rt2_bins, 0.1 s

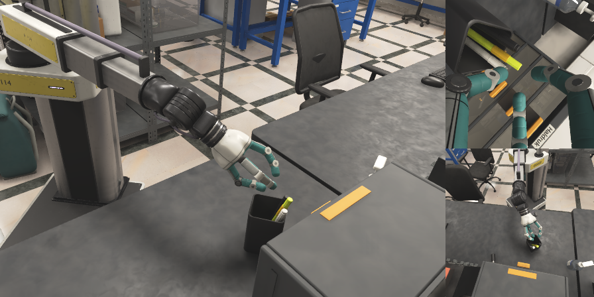R 501 777 202, 13 80 -58, 8 57 81, 34, tips 0 -25 146, 22 12 147, -22 12 146. Camera 1168 707 746, -82 -5 -58, -10 99 6

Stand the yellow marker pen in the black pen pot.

0 120 115 134 135 127 128 191 128 128 128 128 128 128 128 128 128
